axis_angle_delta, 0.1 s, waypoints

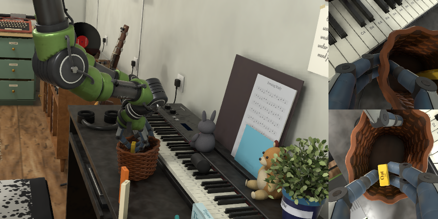R 431 97 65, 23 35 -91, 91 -42 6, 11, tips 0 -14 145, 12 14 147, -12 14 146. L 511 181 38, 39 -52 -76, -70 -71 12, 0, tips 0 10 145, 12 -5 146, -12 -6 147. Camera 36 -1193 603, 34 90 -29, 94 -33 10

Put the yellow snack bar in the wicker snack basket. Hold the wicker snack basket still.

right position: 0.0 0.0 2.5; rotation: -0.63 0.74 0.24 0.5; gripper: 1.7; thumb: 0.0 -0.4 -0.1; index: 0.0 0.3 -0.1; middle: 0.0 0.3 -0.1
left position: 0.0 0.0 0.0; rotation: 0.10 0.18 -0.98 0.8; gripper: 0.1; thumb: 0.0 -0.7 -0.3; index: 0.0 0.5 -0.2; middle: 0.0 0.7 -0.3
